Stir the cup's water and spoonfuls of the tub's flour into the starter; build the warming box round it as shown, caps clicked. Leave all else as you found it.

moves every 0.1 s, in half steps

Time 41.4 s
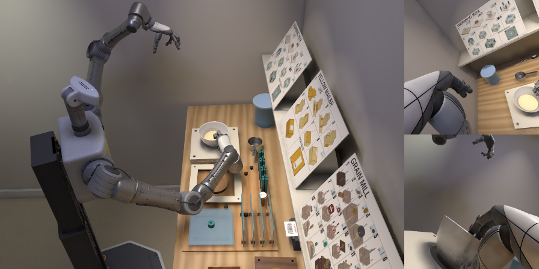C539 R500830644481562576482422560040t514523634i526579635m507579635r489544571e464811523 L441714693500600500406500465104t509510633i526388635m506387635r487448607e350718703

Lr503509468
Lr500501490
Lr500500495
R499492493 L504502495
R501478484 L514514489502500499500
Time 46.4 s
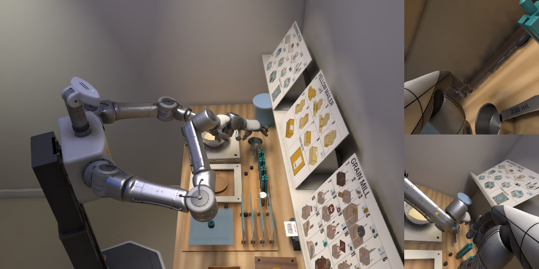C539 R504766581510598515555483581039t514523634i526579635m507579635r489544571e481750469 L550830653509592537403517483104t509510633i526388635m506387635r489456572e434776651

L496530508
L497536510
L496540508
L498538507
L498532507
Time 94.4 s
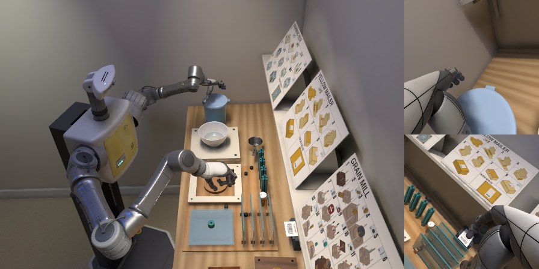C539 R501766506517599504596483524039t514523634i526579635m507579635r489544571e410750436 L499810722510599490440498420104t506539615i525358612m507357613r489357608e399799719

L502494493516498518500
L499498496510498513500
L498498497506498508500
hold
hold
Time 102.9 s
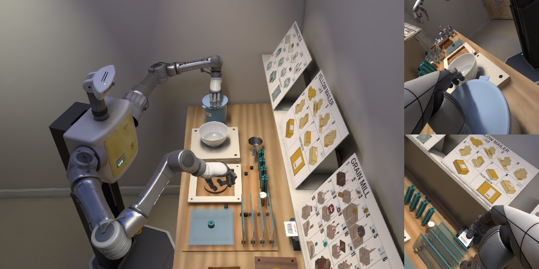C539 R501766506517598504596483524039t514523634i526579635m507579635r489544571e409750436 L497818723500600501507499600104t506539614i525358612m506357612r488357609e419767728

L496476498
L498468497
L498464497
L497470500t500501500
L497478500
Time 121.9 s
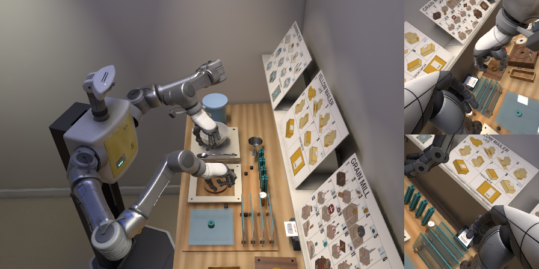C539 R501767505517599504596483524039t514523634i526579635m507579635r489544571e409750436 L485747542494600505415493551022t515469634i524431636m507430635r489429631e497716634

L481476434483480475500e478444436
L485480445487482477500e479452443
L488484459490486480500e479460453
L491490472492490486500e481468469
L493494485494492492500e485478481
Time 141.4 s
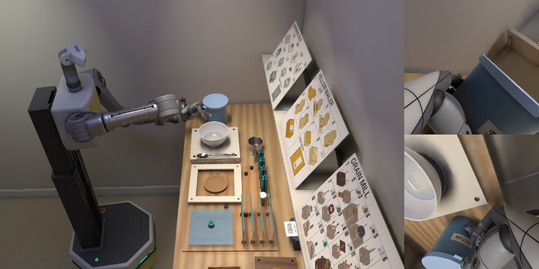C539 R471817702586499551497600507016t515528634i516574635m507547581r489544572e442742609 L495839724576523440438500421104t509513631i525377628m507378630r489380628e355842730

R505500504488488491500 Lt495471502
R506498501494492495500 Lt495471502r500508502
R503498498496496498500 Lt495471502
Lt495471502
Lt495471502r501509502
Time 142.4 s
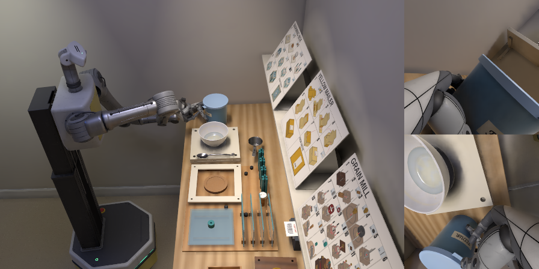C539 R472817703582499557501600500016t515528634i516574635m507547581r489544572e441740610 L495839724576523440438500421104t509513631i525377628m507378630r489381628e355842730

Lt494472502
Lt494472502
Lt494472502r501509502
Lt494472502
R507498502502498499500t500503500i500497500 Lt494472502
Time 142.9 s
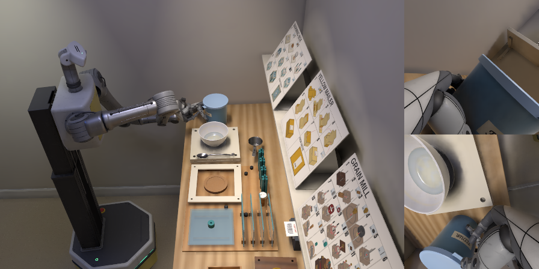C539 R472817703582499557501600500016t515528634i516574635m507547581r489544572e441740610 L495839724576523440438500421104t509513631i525377628m507378630r489381628e355842730

R520498510502496499500t501505500i500496500 Lt494472502r500510503
R527498512i500496500 Lt494472502r500511503
R527498515500498500500i500497499r500500499 Lt494472502
R522498516t501512497i502488497m500500497r500500497 Lt494472502r501510503
R518498514t500499500i500500501m500501500r500499500 Lt494472502
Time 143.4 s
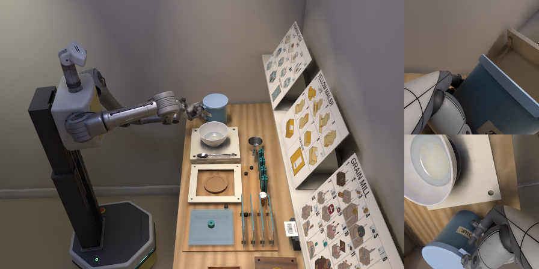C539 R478817707581499558501600500009t516533634i516569635m507547580r489544571e441741611 L495839724577523440438500421104t508513631i525377628m507378630r489381628e355842730

R513498507t500507498i501493498m500500499r500500499 Lt494472502
Rt499494502i499505502m500500502r500500502 Lt494472502r500509503
R499498498 Lt494472502
Rt499496502i499504502m500500501r500500501 Lt494472502r500509502
Rt500502500i500497500 Lt494472502r501508502
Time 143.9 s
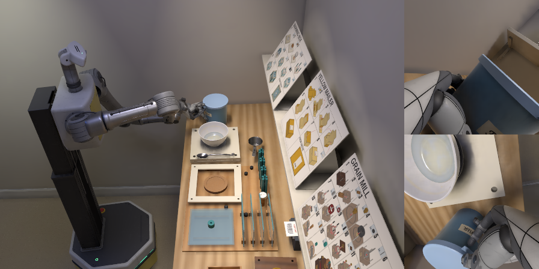C539 R481817708581499558501600500008t516533634i517568636m507547580r489543571e441742611 L495839724577523440438500421104t508513631i525377628m507378630r489381629e355842730

Rt501506500i501494500 Lt494472502
Rt501506500i501494500 Lt494472502r501510503
Rt501505500i501494500 Lt494472502r500510503
Rt501504500i501494500 Lt494472502
Rt501504500i501494500 Lt494472502r500509502
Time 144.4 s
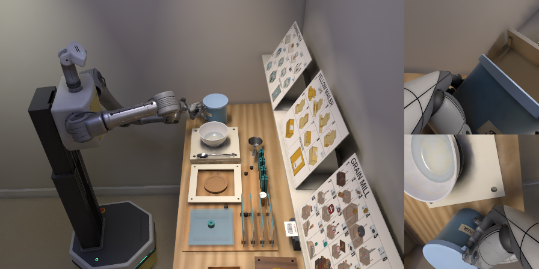C539 R481817708581499558501600500000t517541634i518560636m507547580r489543571e441742611 L495839724576523440438500421104t508513631i525377628m507378630r489381628e355842730

Rt501504500i500495499 Lt494472502m500514503
Rt501504500i500498499 Lt493473502
Rt501506498i501492497m500500499 Lt493473502r501511503
Rt502517493i504480492m500500497r500500497 Lt493473501
Rt503527487i506470486m500500496 Lt493473501
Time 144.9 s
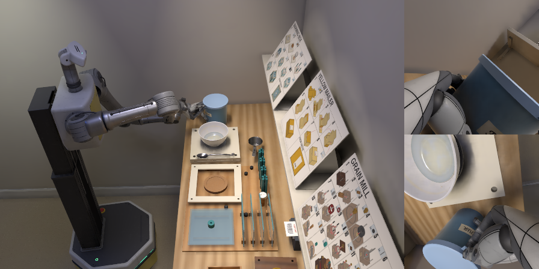C539 R481817708581499558501600500000t517543635i518557636m507547580r489543571e441742611 L495839724576523440438500421104t508513630i525377628m507378630r489381628e355842730

Rt503529486i506469484r500500497 Lt493472502
R498496497t503529486i506469484m500500497r500500497 Lt493473502
R498490497t503529486m500500497r500500497 Lt493473502i499518505
R498482497t503529486m500500497r500500497 Lt493473502m499514502r500510503
R499478498t503528486m500500497r500501497 Lt493472502
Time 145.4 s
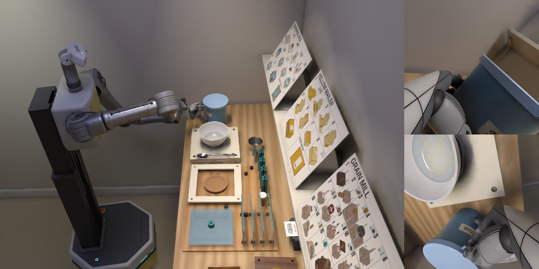C539 R481816708581499558501600500000t518545634i518557636m507547574r489543566e441741611 L496838724576523440438499421104t508514630i525377628m507378630r489381629e355842730

R499476498t502527487m500500497r500501497 Lt493472502r500509502
R499478498t503528486m500500497r500501497 Lt493472502r500508502
R503474500t503528486m500500497r500501497 Lt493472502
R503468500t503528486m500501497 Lt493472502r501509503
R500462500t503528486r500501499 Lt493472502
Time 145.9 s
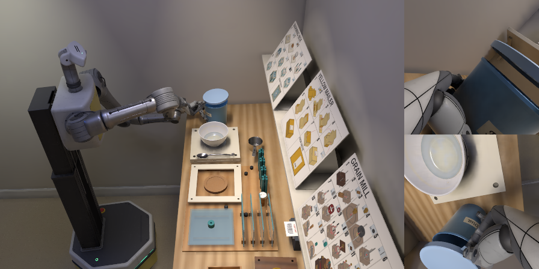C539 R481810709581499558501600500000t518544634i518556636m507547570r489545561e440735611 L495839724576523440438500421104t508514630i525378628m507379630r489381629e355842730

R496462498t503528486m500501498r500502499 Lt493472502
R496468498t503528486 Lt493472502r500507502
R499482498t503528486 Lt493472502r500506502
Rt503529486 Lt493472502
Rt503529486 Lt493473502
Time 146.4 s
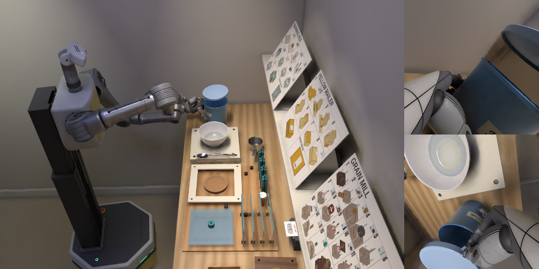C539 R481803709581499558501600500000t518544634i518556636m507548567r489547560e440730610 L495839724576523440438500421104t508513630i525377628m507378630r489381629e355842730

Rt503529486 Lt493473502i500518505
R498498494t503529486 Lt493473502
R496502478t503529486 Lt493473502
R494506459t503529486 Lt493473502
R492510435500502500500t503529486 Lt493473502
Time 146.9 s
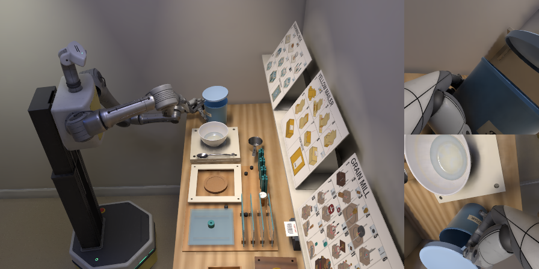C539 R481804705581499558501600500000t518544634i518556636m507548567r489547560e441730607 L495839724576523440438500421104t508513630i525377628m507378630r489381629e355842730

R491514416t503529486 Lt493473502
R489518402501502502500t502529486 Lt493473502
R488520393500502503500t502528486e512502417 Lt493473502
R487522389t502528486 Lt493473502
R485520390500502500500t502529486 Lt493473502
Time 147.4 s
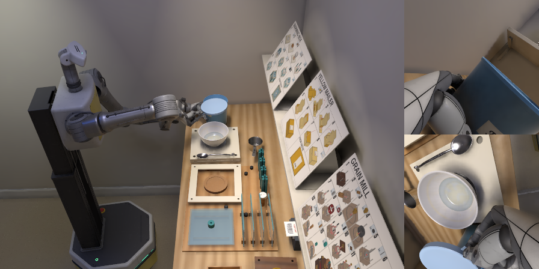C539 R478809682582501557500600500000t518544634i518556636m507548567r489547560e444731585 L495839724576523440438500421104t508513630i525377628m507378630r489381629e355842730

R484518388501502502500t502529486 Lt493473502
R484514388501502502500t502529486 Lt493473502
R482516389t502529486 Lt493473502
R481516391500502500500t502529486 Lt493473502
R481516391498502501500t502529486e474522391 Lt493473502m500514502
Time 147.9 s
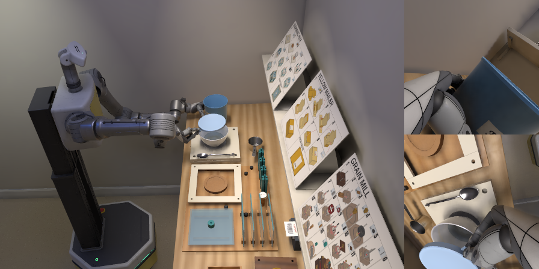C539 R473814649583502556498600500000t518544634i518556636m507548567r489547560e441735557 L495839724576523440438500421104t508513630i525377628m507378630r489381629e355842730

R481518391t502529486e463534381 Lt493473502i499518505
R481522391501500502500t502529486e456526388 Lt493473502
R481522391t502529486e443530385 Lt493473502
R479522395500500500500t502529486e433536385 Lt493473502
R476524394500502500500t502529486e431524402 Lt493473502
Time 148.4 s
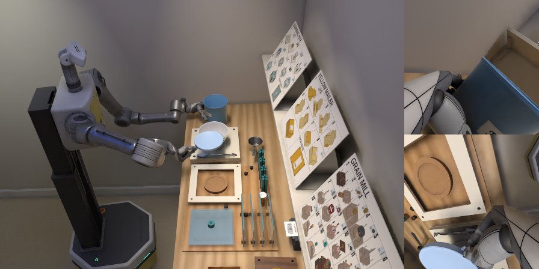C539 R468820619583503555496600500000t518544634i518556636m507548567r489547560e427742526 L495839724576523440438500421104t508513630i525377628m507378630r489381629e355842730

R470526397t502529486e428512411 Lt493473502
R465526400501502502500t502529486e423514421 Lt493473502
R461526401500506503500t502528486e415518419 Lt493473502
R455526403498508501500t502528486e414518428 Lt493473502
R449528408500510500500t502529486e424510445 Lt493473502
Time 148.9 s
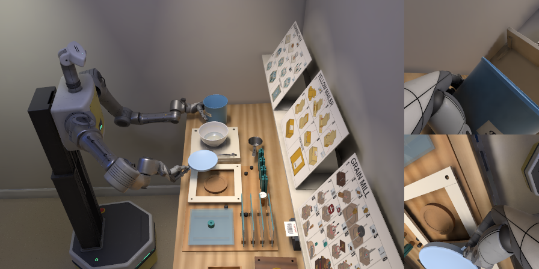C539 R458828591586505552494600499000t518544634i518556636m507548567r489547560e405746503 L495838724576523440438500422104t508513630i525377628m507378630r489381629e355842730

R446532415500512500500t502529486e438506459 Lt493473502
R452538431500514500500t502529486e455516472 Lt493473502
R459538451500514500500t502528486 Lt492473502
R471534469501512502500t502528486 Lt492473502
R481524482498510501500t502529486 Lt492473502
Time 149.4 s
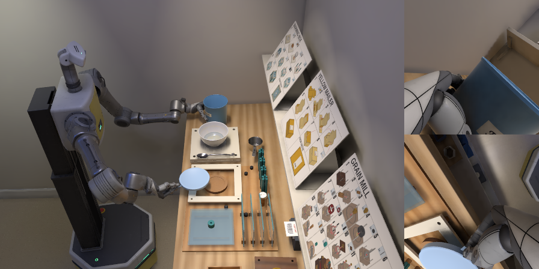C539 R448837574591506542493600500000t518544634i518556636m507548567r489547560e394750496 L495838724576523440438500421104t508514630i525378628m507378630r489381629e355842730

R489512493t502529486 Lt492473502
R494502499t502529486 Lt492473502
Rt502528486 Lt492473502
Rt502528486 Lt492473502
Rt502528486 Lt492473502
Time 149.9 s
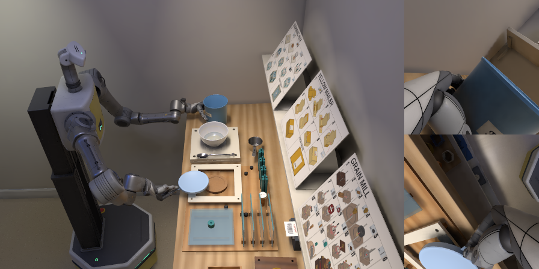C539 R446840572592506539493600500000t518544634i518556636m507548567r489547560e394752496 L496839724576523440438500421104t508514630i525378628m507378630r489381629e355842730

Rt502529486 Lt492473502
R498498504t502529486 Lt492473502
R499500506t502529486 Lt492473501
Rt502528486 Lt492473501
Rt502528486 Lt492473501i500518505
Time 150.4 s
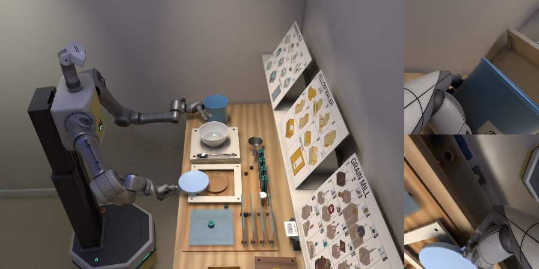C539 R446840573592506539493600500000t518544634i518556636m507548567r489547560e394752496 L496839724576523440438500421104t508513630i525377628m507378630r489381629e355842730

Rt502528486 Lt492474501
Rt502529486 Lt492474501
R497504502503500500500t502529486 Lt492474501
R497518502504500502500t502529486 Lt492474501r501507502
R497526502502500503500t502528486 Lt492474501
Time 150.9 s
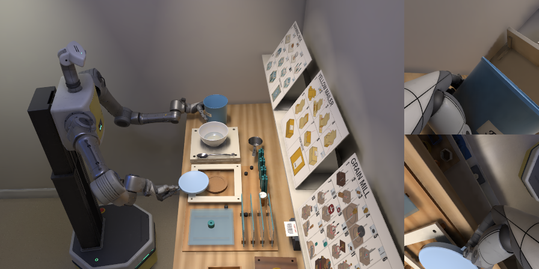C539 R446842573592506539492600502000t518544634i518555636m507548567r489547560e395754497 L495839724576523440438500421104t509513630i525377628m507378630r489381629e355842730

R497524502t502528486 Lt492474501
R497516502t502528486 Lt492474501m499514502
R496506501t502529486 Lt492474501i499519505r500507502
Rt501515494i503484493 Lt492474501
Rt500500501i500499500 Lt492474501
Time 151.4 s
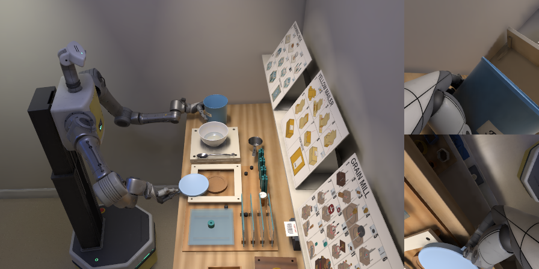C539 R446846573592507539491600502000t518544634i519555636m507548567r489547560e396756497 L496839724576523440438500421104t509513630i525377628m507378630r489381629e355842730

Rt500499500i498500500 Lt492474501
Rt500499500i495501500 Lt492474501
Rt500500499i498500499 Lt492474501
Rt500500499i500501499 Lt492474501
Rt499496499i499506499m500500501 Lt492474501
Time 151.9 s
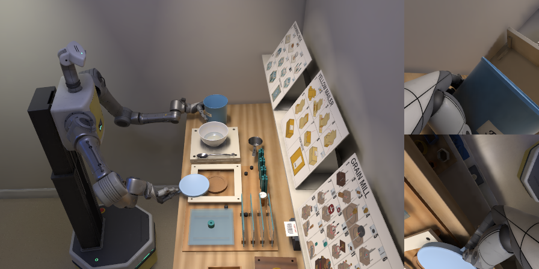C539 R446846573592507539491600502000t517540634i518556636m507548567r489547560e396756497 L496839724576523440438500421104t509513630i525377628m507378630r489381629e355842730

Rt499492500i499515499m500499506r500498505 Lt492474501
Rt498488500i498518498m500498508 Lt492474501m500514502
Rt499492501i499511500m500499508r500499506 Lt492474501
Rt499497500i499503500m500501504r500499506 Lt492474501
Ri499498501m500501504r500499505 Lt492474501
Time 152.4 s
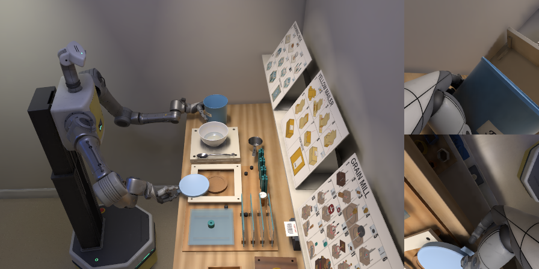C539 R446846573592507539491600502014t515530634i517573635m507547576r489545567e396756497 L496839724576523440438500421104t509513630i525377628m507378630r489381629e355842730

Rt500501500r500498504 Lt492474501
Ri500499500m500499503 Lt492474501
Rm500500502 Lt492474501
Lt492474501
Lt492474501
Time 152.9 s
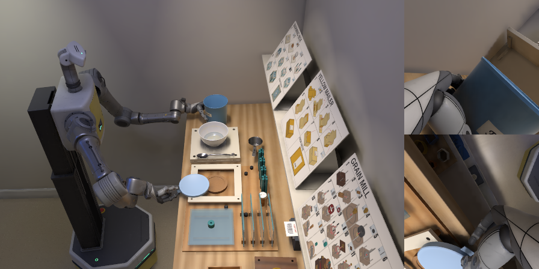C539 R446846573592507539491600502012t515531634i516571635m507547580r489543571e396756497 L496839724576523440438500421104t509513630i525377628m507378630r489381629e355842730

Lt492474501
Lt492474501
R492498499 Lt492474501
R479498493 Lt492474501
R467496487 Lt492474501
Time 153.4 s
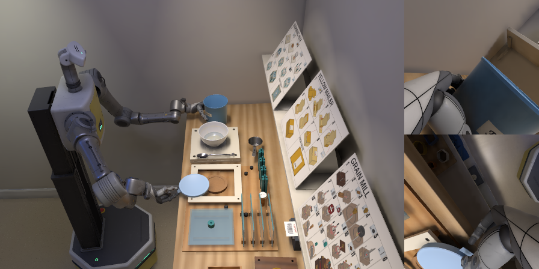C539 R445846573592507539491600502012t515531634i516571635m507547580r489543571e395756497 L496839724576523440438500421104t509513630i525377628m507378630r489381629e355842730

R458496485e466502483 Lt492474501
R459496486e466502483 Lt492474501
R470496488 Lt492474501
R482498494 Lt492474501
R492498499 Lt492474501
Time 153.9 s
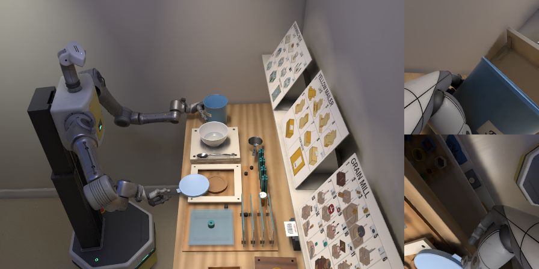C539 R436845569592507539491600502012t515531634i516571635m507547580r489543571e388756493 L495838724576523440438500421104t509513630i525377628m507378630r489381629e355842730

Lt492474501
Lt492474501
Lt492474501
Rt500499501i500502501m500500501 Lt492474501
Rt498490502i500512503m499500512r500499506 Lt492474501i500519505
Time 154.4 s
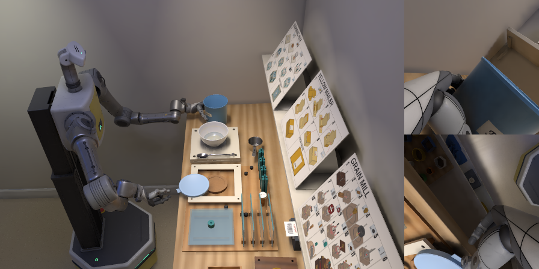C539 R436845569592507539491600502012t515531634i516571635m507547580r489543571e388756493 L496839724576523440438500421104t509513630i525377628m507378630r489381629e355842730

Rt496476502i501522503m498510534r499502528 Lt492474501
Rt495468500i505531500m496544551r498530555 Lt492474501
Rt495469497i504529497m498560542r498560553 Lt492474501r500508502
Ri507519497m501548520r500561531 Lt492474501
Ri505509498m503525502r501543506 Lt492474501
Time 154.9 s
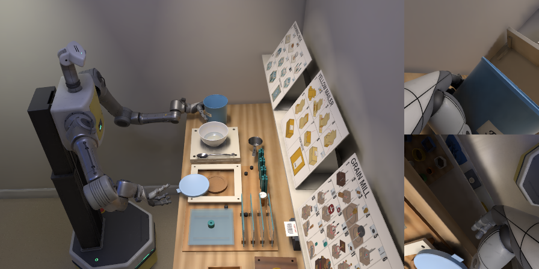C539 R436846569592507539491600502089t509495635i521607636m504594635r487582631e388756493 L496839724576523440438500421104t509513630i525377628m507378630r489381629e355842730

Rm502512499r501519499 Lt492474501
Rr501509499 Lt492474501
R501492494502502503500t501504500i500497500m500494500r500495499 Lt492474501
R507480487505504506500t501508500i500493500m500488500r500489500 Lt492474501r501509502
R517464479510506510500t502510500i500491500m500488500r500489500 Lt492474501
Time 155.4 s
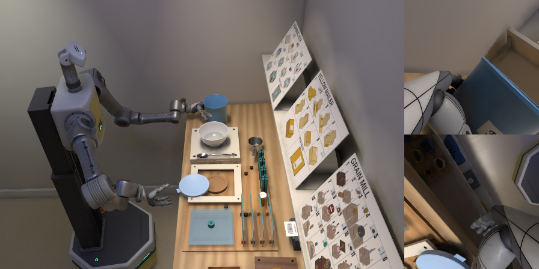C539 R436845568592508538490599503099t509493634i525610635m506607635r489608631e386753492 L496839724576523440438500421104t508513630i525377628m507378630r489381629e355842730

R528452471515508516500t502510500i500491500m500491500r500491500 Lt492474501
R538448468516512521500t502510500i500490500m500491500r500491500 Lt492474501r500510503
R549448472518514524500t502511500i500489500m500489500r500490500 Lt492474501
R555452483520516522500t502511500i500489500m500489500r500489500 Lt492474501
R559458492518520524500t502511501i500489500m500489500r500489500 Lt492474501r500509502
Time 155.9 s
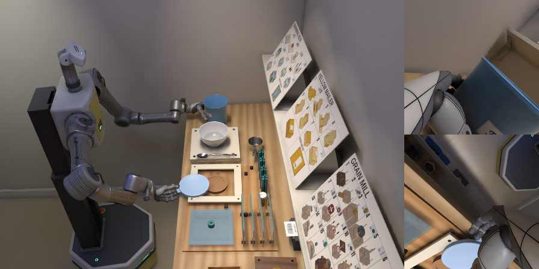C539 R448832560593521529472593523063t512511633i525592635m506588635r489590632e376737490 L495839724576523440438500421104t508513630i525377628m507378630r489381629e355842730

R560464502517522525500t502511501i500489500m500489500r500489500 Lt492474501
R558470513516522523500t502510500i500489500m500489500r500489500 Lt492474501
R554476524513522523500t502509500i500489500m500489500r500489500 Lt492474501r501511503
R550480532511524524500t502509500i500489500m500490500r500489500 Lt492474501
R547484537510526525500t501509500i500490500m500495500r500495500 Lt492474501i500520505
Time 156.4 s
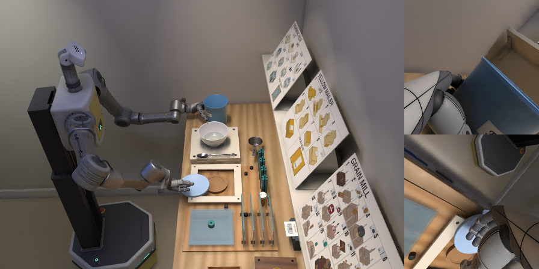C539 R464825563591539515458580543031t514525634i525575635m506572635r489573632e386730495 L496839724576523440438500421104t508513630i525377628m507378630r489381629e355842730

R544486544510526525500t501508500i500495500m500496500r500495500e571484539 Lt492474501
R541488549510526525500t501503500i500496500r500498500e569492540 Lt492474501r500510503
R538490552508526527500t500499500i500499500m501500500e574486549 Lt492474501e503498508
R539490556507526525500t500506498i500494499m500498499e577480559 Lt493474501
R537490560507526525500t500501500i500499500m500499500e576472568 Lt493474501r500509502
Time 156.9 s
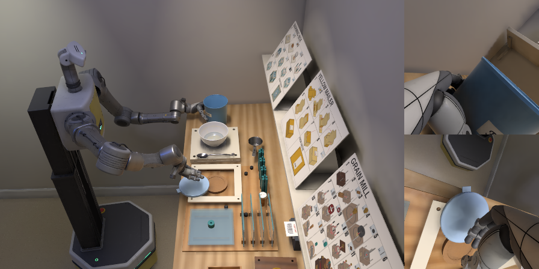C539 R476824575580560499453565560020t516532634i525567635m507568635r489569632e405725507 L496839723576523440438500421104t508513630i525377628m507378630r489381629e355841731

R537490560508526524500t500502500i500498500e572470573 Lt493474501
R537492560508526524500t500508498i499496498m500498499e566472575 Lt493474501
R537492560510526525500t500500501i500502500m500501500e560488570 Lt493474501r500511503
R535492561510524525500e554496567 Lt493474501
R534492563510524525500 Lt493474501
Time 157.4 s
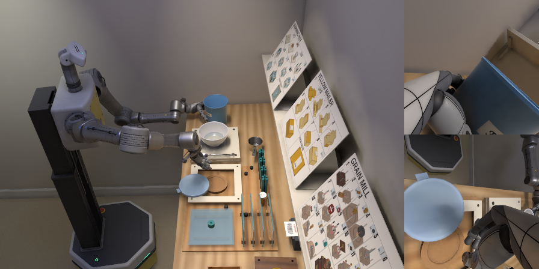C539 R486823591562578487456547576015t516535634i525566635m506567635r489569632e422720526 L496839724577523440438500421104t508513630i525378628m507378630r489381629e355842731

R534492563510524525500 Lt493474501
R534492560511524524500 Lt493474501
R534494560511524524500 Lt493474501
R535494561511524524500 Lt493474501
R535496561512524526500 Lt493474501i499520505
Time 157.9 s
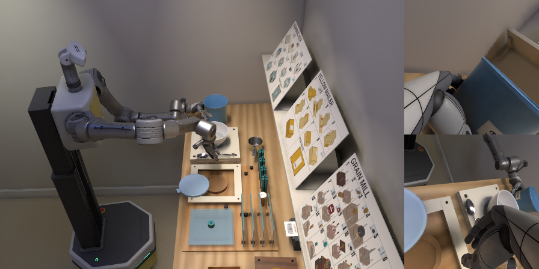C539 R495822607540590485464531588018t516534635i525568635m506568635r489569632e433725541 L495839724577523440438500421104t508513630i525378628m507378630r489381629e354841731

R535496559511524524500 Lt493474501
R534498557511524524500e533540565 Lt493474501
R533502555511524524500 Lt493474501r501510503
R531508552511524524500 Lt493474501
R527514548511524524500 Lt493474501
